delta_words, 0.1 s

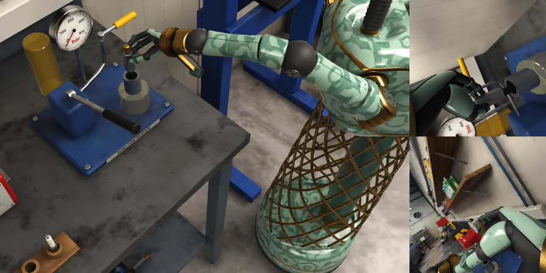R 21 645 974, -25 8 -96, -97 -9 25, 81, tips 13 -10 103, 18 89 104, 3 90 105. L -157 814 809, -83 53 -20, 22 -3 -98, 15, tips 15 -27 103, 21 -55 106, 5 -55 106. Camera 1011, 2 82 58, 100 -2 0

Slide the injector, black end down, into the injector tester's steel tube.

R right 1 near 1 tipaway 0 L down 13 near 1 tipaway 0 close 15t499481492i498509496m500510496
